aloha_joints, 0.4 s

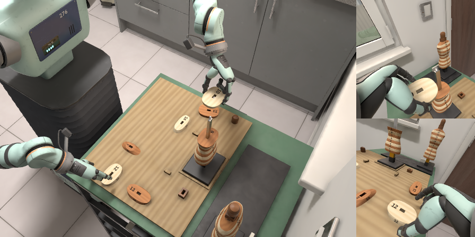R joints 0 36 -4 130 62 -79 62, 404 -222 69, 2 45 -89, 100 -5 0, 45, tips 13 0 104, 13 79 105, 6 36 63. L joints 92 54 -69 86 96 -60 77, 628 74 294, -4 -45 -89, -100 8 0, 33, tips 13 -9 105, 12 -70 106, 6 -38 53. Torso joints 227. Base. Camera 856 -448 983, -32 48 -82, 83 55 -1
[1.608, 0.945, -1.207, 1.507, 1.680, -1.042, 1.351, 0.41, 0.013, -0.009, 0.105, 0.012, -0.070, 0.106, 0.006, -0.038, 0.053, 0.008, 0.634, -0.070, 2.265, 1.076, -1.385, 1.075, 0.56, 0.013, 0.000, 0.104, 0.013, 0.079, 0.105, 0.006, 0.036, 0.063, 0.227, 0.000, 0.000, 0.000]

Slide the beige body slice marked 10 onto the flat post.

[1.691, 0.851, -1.218, 1.366, 1.681, -1.105, 1.423, 0.22, 0.014, -0.026, 0.102, 0.014, -0.053, 0.103, 0.006, -0.037, 0.053, -0.001, 0.637, -0.067, 2.268, 1.079, -1.381, 1.070, 0.56, 0.013, 0.000, 0.104, 0.013, 0.078, 0.105, 0.006, 0.037, 0.062, 0.227, 0.000, 0.000, 0.000]
